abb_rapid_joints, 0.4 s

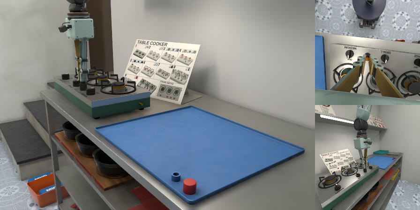R joints -3 33 123 1 24 4, 651 40 149, 0 1 -100, 3 100 1, 12. Torso joints 148. Base. Camera 191 -1209 427, 54 79 -30, 83 -56 0
MoveAbsJ [-3.4,32.8,123.1,0.9,24.3,4.4], vmax, fine, tool0;
g_MoveTo 12.3;
Set_torso [148.0];
Set_base [0.0,0.0,0.0];

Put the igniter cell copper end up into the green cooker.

MoveAbsJ [-3.5,33.0,123.3,0.9,23.6,4.2], vmax, fine, tool0;
g_MoveTo 0.0;
Set_base [-0.1,0.0,0.0];
